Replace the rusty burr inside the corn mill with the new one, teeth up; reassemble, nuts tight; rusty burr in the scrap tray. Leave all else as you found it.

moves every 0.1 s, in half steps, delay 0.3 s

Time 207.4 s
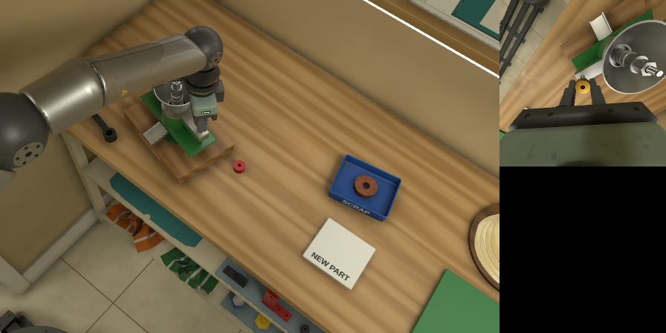C560 R494720404500600500476500597026e434638341

R500520500500486500500
R500518500500496500500
R498510501
hold
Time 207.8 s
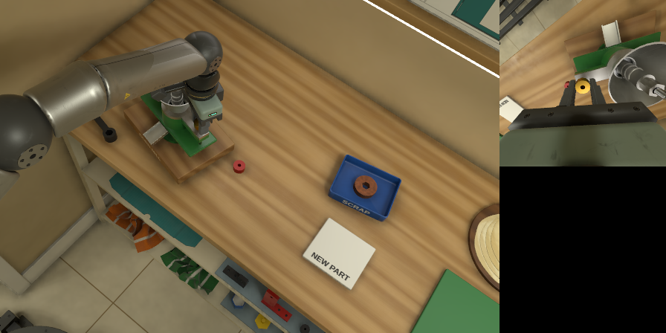C560 R494724404499600500451500587026e435639341

hold
R498504501500548500500
R498504501500598500500
R498504501500614500500
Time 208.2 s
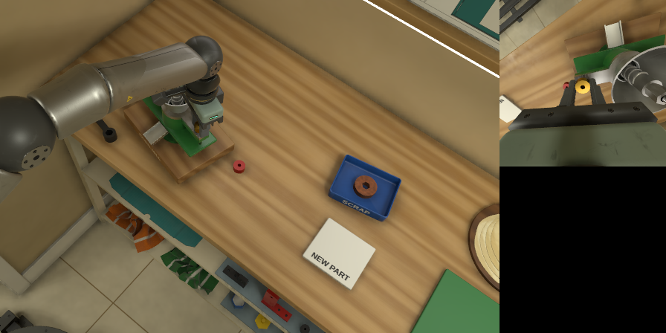C560 R494726404500600500451500587026e436639341

R500504500500616500500
R500504500500616500500
R498504501500616500500e477504523
R498504501500616500500
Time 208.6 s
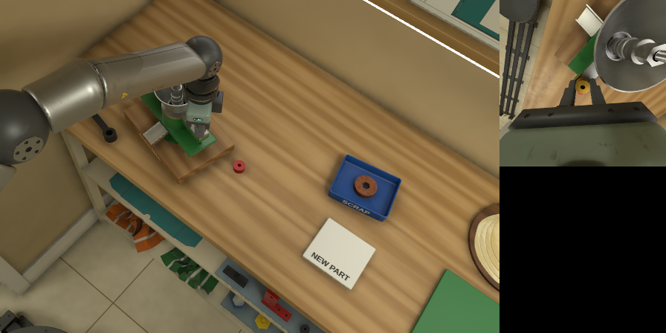C560 R494726404500600500527500596026e432639344

R498504501500616500500
R500504500500616500500
R500504500500616500500
R500504500500618500500
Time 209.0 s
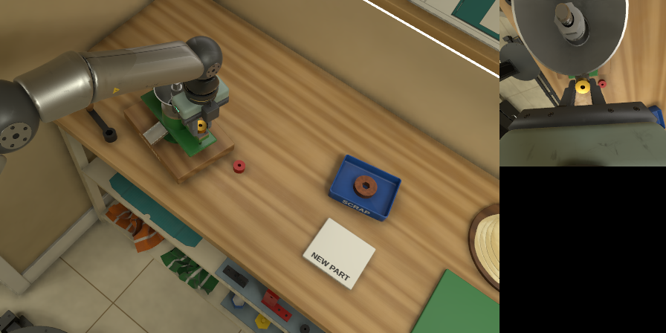C560 R494726404500600500595500531026e428640348

R500504500500618500500e478510525
R500504500500616500500
R500504500500616500500
R500504500500616500500
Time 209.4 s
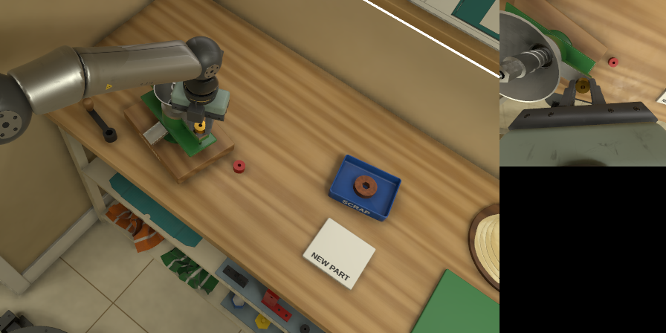C560 R494726404500600500590500457026e424641353

R500504500500618500500
R500504500500616500500
R500504500500616500500e482518524
R500504500500616500500
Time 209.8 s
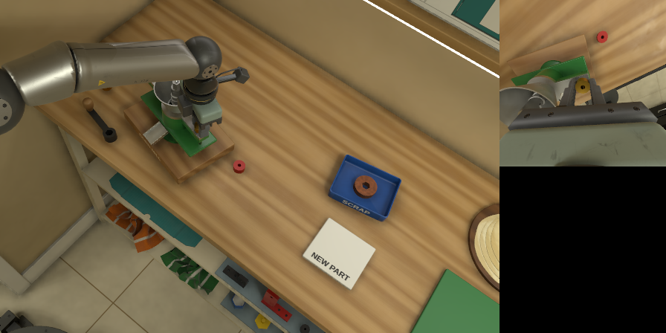C560 R494726404501600500524500403026e420643357

R500504500500616500500
R500502500500616500500
R500500500500618500500
R500498500500618500500
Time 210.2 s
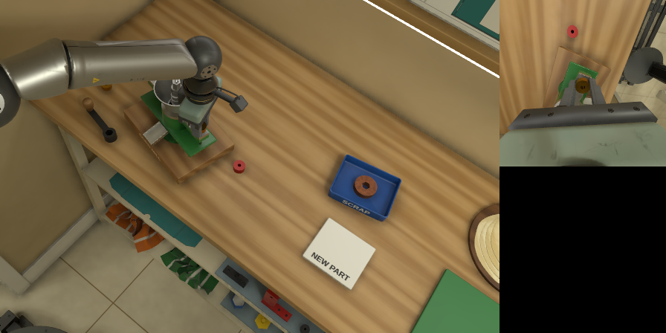C560 R494726404500600500442500418026e417647361

R500496500500616500500e486520518
R500496500500614500500
R500494500500606500500
R500494500500566500500
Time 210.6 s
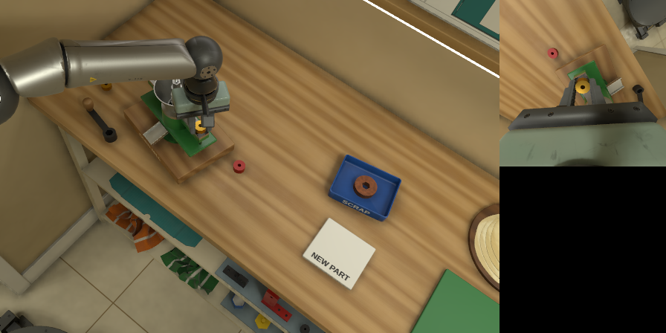C560 R494726404500600500400500494026e415651364

hold
hold
R500494500500500500500
hold
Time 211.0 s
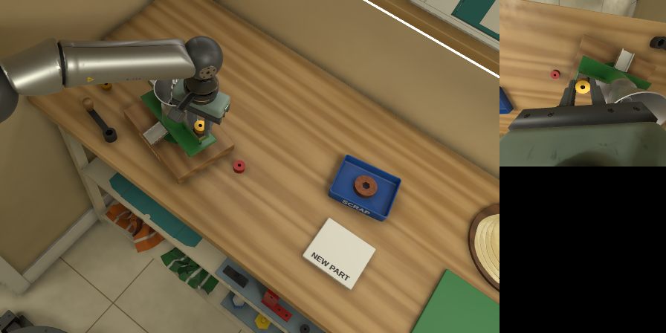C560 R494726404500600500410500543026e413653366

R500494500500500500510
R500496500
R498506499500492500500
R500508500500454500500
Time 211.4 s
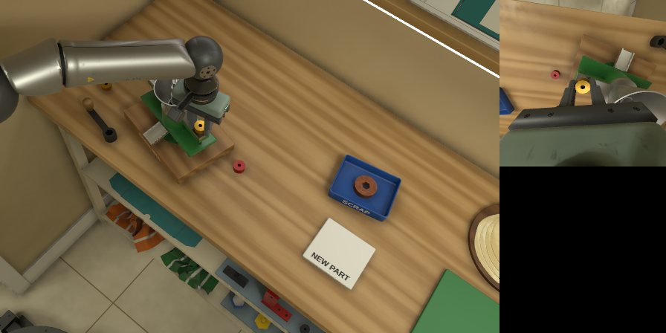C560 R494725404500600500410500543036e413653366

R500502500500410500500
R499500498500392500500e507486490
R499502498500388500500
R499502502500386500500
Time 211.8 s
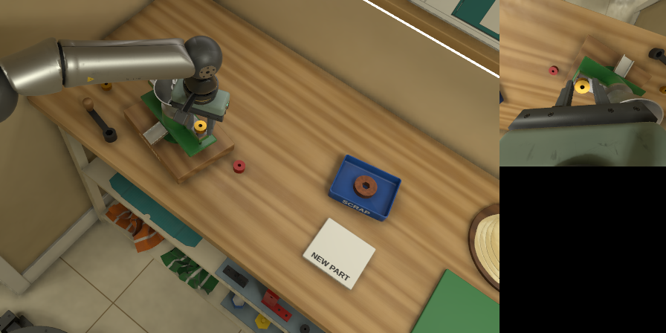C560 R494726404500600500400500509036e414651365

R500498500500388500500
R500500500500388500500
R500500500500388500500e513488486
R502500499500388500500
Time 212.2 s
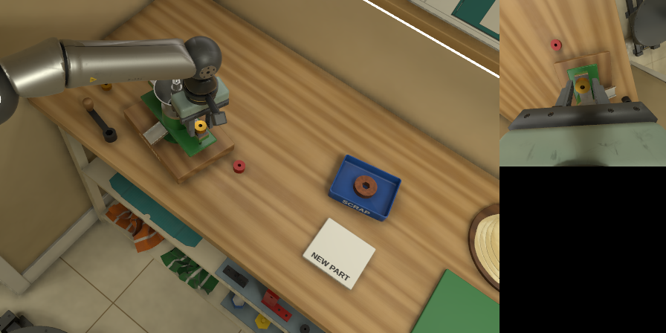C560 R494726404500600500428500431036e416647361

R500500500500388500500
R500498500500388500500
R500500500500388500500
R500500500500388500500e513492486
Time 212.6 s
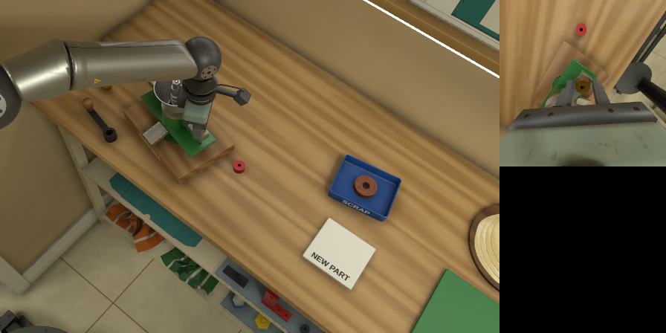C560 R494726404501600500505500400036e419644358

R500500500500388500500
R498500501500388500500
R502500499500388500500
R500500500500388500500
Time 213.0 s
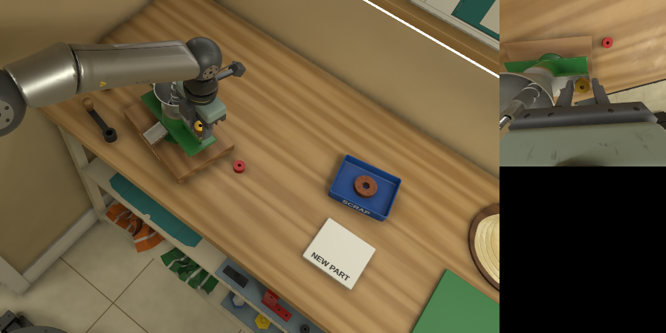C560 R494726404500600501579500438036e423642354

R500500500500388500500
R500500500500388500500
R500500500500388500500e513496486
R500500500500388500500
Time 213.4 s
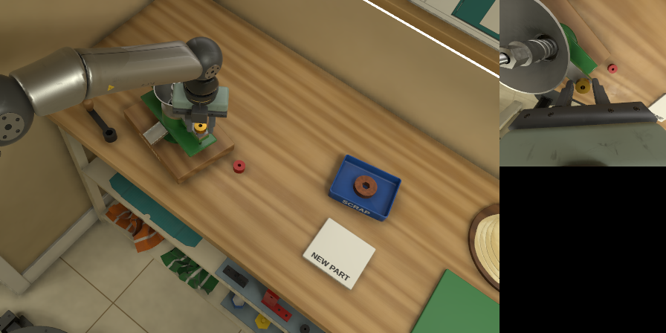C560 R494726404500600500598500519036e427640349

R498500501500396500464
R500500500500436500500
R500500500500478500500
hold
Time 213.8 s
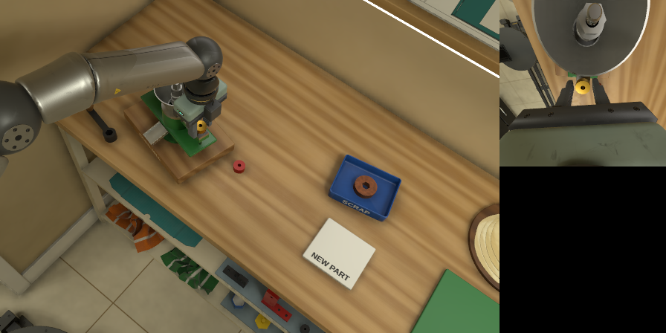C560 R494726404500600500552500586036e431640346

R500500500500508500500
R500500500500548500500
R500500500500590500500
R500500500500610500500
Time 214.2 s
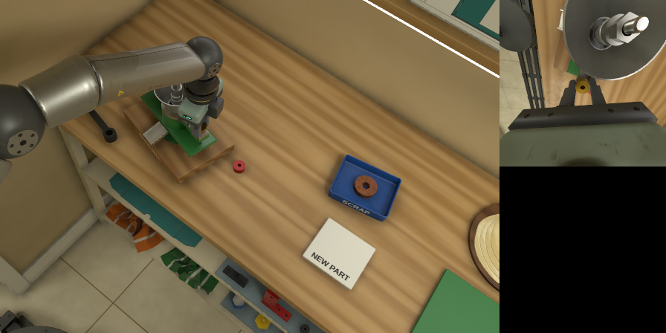C560 R494726404500600500545500589026e431640345

R500500500500612500500
R500500500500612500500
R500500500500612500500e477506523
R500500500500612500500
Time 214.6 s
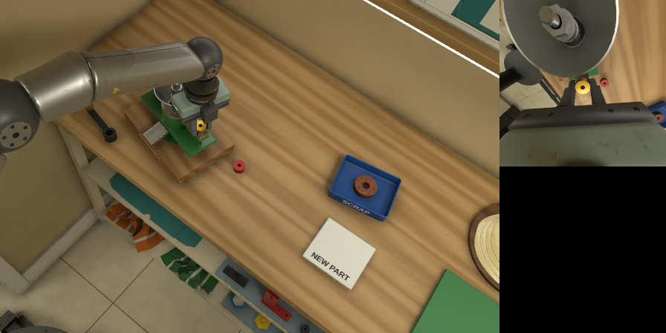C560 R494726404500600501597500523026e428640349

R500500500498612501500
R500500500500612500500
R500500500500612500500
R500500500500612500500
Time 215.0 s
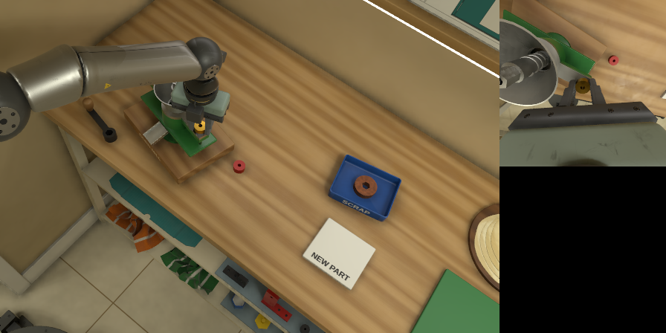C560 R494726404500600500587500451026e424642353

R500500500500612500500
R500500500500612500500e481516522
R498500501500612500500
R498500501500612500500
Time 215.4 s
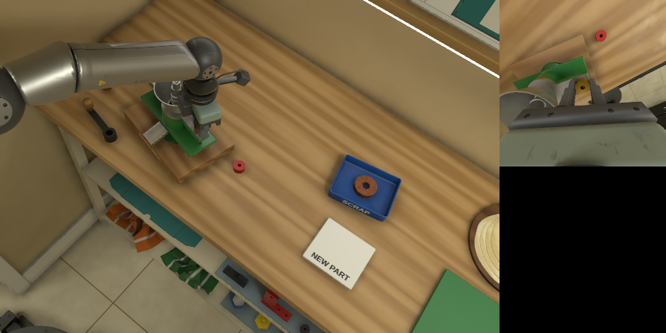C560 R494726404500600500520500402026e420644357

R498500501500612500500
R500500500500614500500
R500500500500612500500
R500500500500612500500e486520518
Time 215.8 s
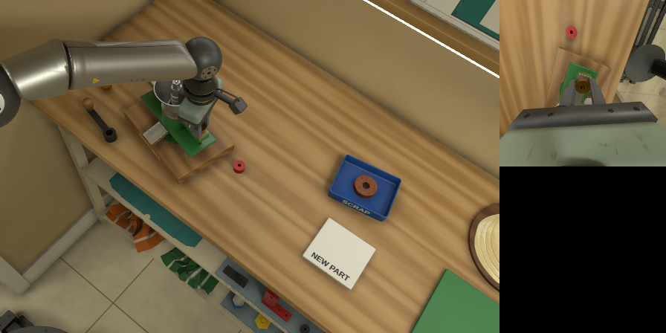C560 R494726404500600500431500428026e417647361

R498500501500612500500
R498500501500612500500
R500500500500604500500
R500500500500566500500
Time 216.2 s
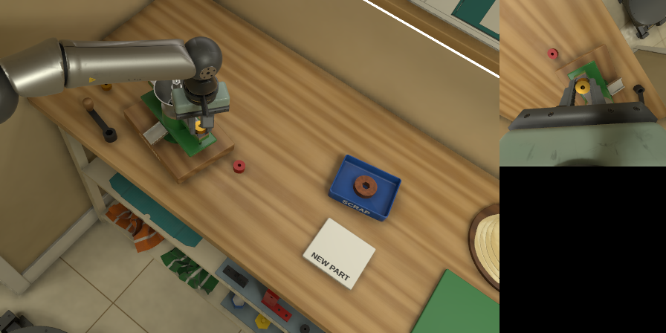C560 R494726404500600500400500494026e414651364

R500500500500524500500
hold
hold
R500500500500500500510
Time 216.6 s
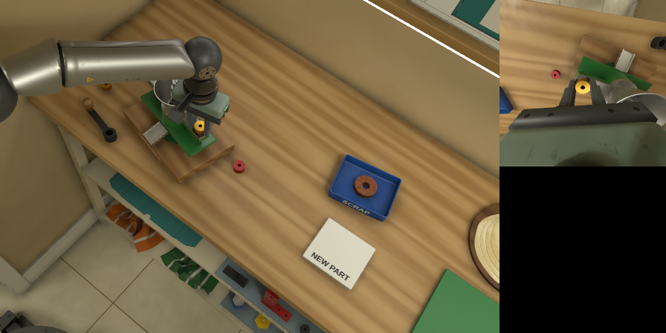C560 R494726404500600500410500543026e413653366

hold
hold
hold
R500500500500492500500
R500500500500452500500
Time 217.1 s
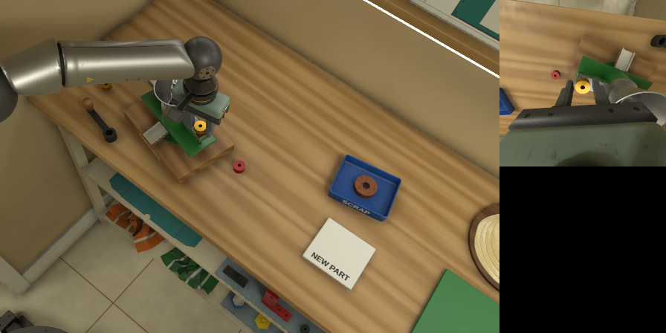C560 R494726404500600500410500544036e413653366

R500500500500410500500e506490492
R500498500500392500500
R500500500500388500500
R500500500500388500500
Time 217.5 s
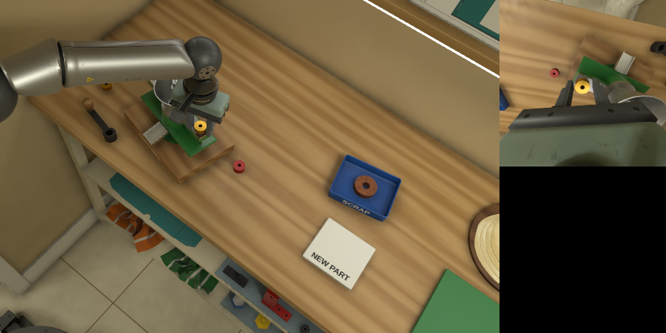C560 R494726404500600500400500509036e414651365

R500500500500388500500
R500500500500388500500e511488489
R500498500500388500500
R500500500498388501500
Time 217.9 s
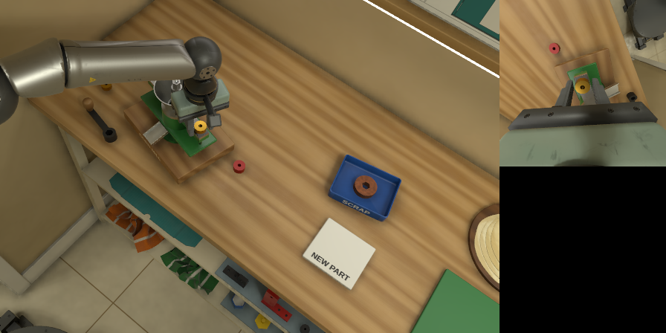C560 R494726404501600500421500439036e417647361

R500500500500388500500
R500500500500388500500
R499500498500388500500
R500500500500388500500e515492486
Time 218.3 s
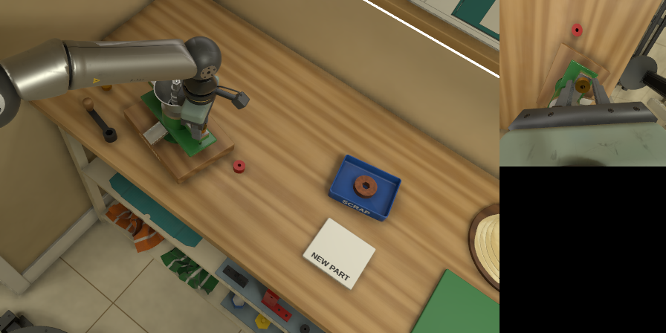C560 R494726404501600500505500400036e419644358

R500498500500388500500
R499500502500388500500
R502500499500388500500
R500500500500388500500
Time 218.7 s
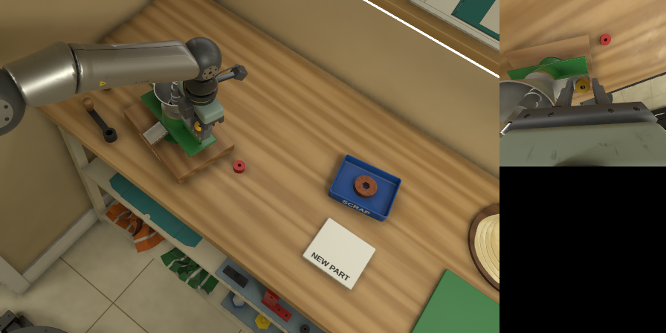C560 R494726404500600500572500430036e423642354

R500500500500388500500
R500500500500388500500e515496487
R500500500500388500500
R498500501500388500500
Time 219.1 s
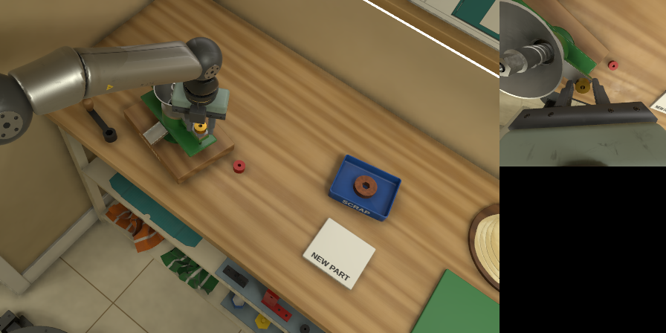C560 R494726404500600501598500519036e427640349

R501500498500396500464
R500500500500436500500
R498500501500478500500
hold
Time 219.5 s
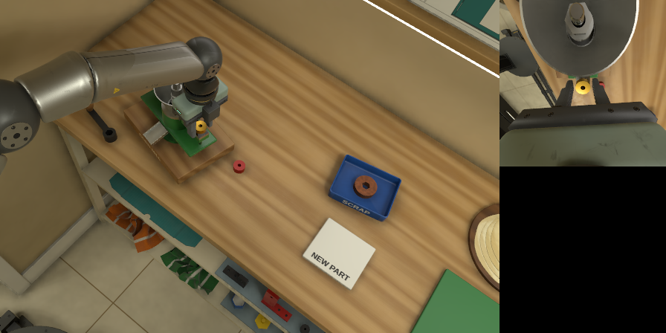C560 R494726404500600500559500580036e431640346

R498500501500508500500
R498500501500548500500
R498500501500590500500
R498500501500610500500
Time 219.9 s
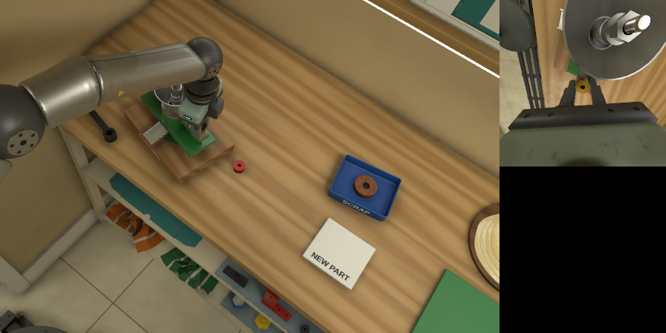C560 R494726404500600500545500589027e431640345

R498500501500614500500
R498500501500612500500e477506523
R500500500500612500500
R500500500500612500500
